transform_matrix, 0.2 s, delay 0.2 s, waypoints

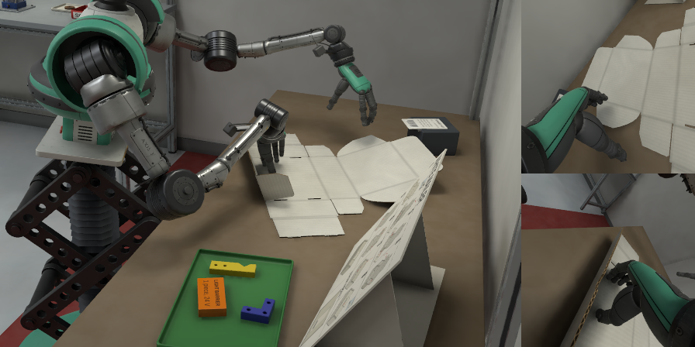R 417 49 17, 19 3 -98, -11 99 1, 63, tips 13 11 124, 20 88 124, 4 89 125, -12 90 121, -28 92 108. L 642 207 115, -12 5 -99, -76 64 13, 96, tips 15 13 123, 21 -105 124, 4 -106 125, -12 -107 122, -28 -103 103. Base. Camera 294 -1463 748, 6 90 -44, 100 -5 4
right matrix: -0.976 -0.111 0.187 0.417 -0.108 0.994 0.028 0.049 -0.189 0.008 -0.982 0.017; gripper: 0.063; thumb: 0.013 0.011 0.124; index: 0.020 0.088 0.124; middle: 0.004 0.089 0.125; ring: -0.012 0.090 0.121; little: -0.028 0.092 0.108
left matrix: -0.638 -0.760 -0.125 0.642 -0.769 0.637 0.050 0.207 0.041 0.128 -0.991 0.115; gripper: 0.096; thumb: 0.015 0.013 0.123; index: 0.021 -0.105 0.124; middle: 0.004 -0.106 0.125; ring: -0.012 -0.107 0.122; little: -0.028 -0.103 0.103
base: 0.000 0.000 0.000

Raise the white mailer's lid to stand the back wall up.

right matrix: -0.978 -0.104 0.180 0.419 -0.107 0.994 -0.005 0.045 -0.179 -0.024 -0.984 0.000; gripper: 0.069; thumb: 0.015 0.006 0.125; index: 0.021 0.090 0.125; ring: -0.012 0.091 0.122
left matrix: 0.059 -0.972 -0.229 0.690 -0.998 -0.055 -0.022 0.192 0.009 0.230 -0.973 0.120; thumb: 0.015 0.012 0.123; ring: -0.012 -0.107 0.121; little: -0.028 -0.105 0.103
